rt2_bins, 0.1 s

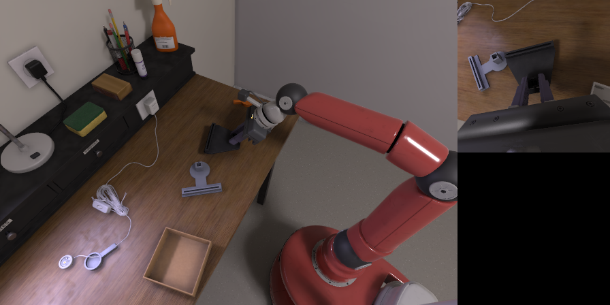R 515 53 61, 52 35 -78, 56 -83 0, 20. Camera 188 413 662, 41 -41 -81, -72 -69 -1

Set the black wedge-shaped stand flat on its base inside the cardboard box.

0 125 139 134 127 128 141 226
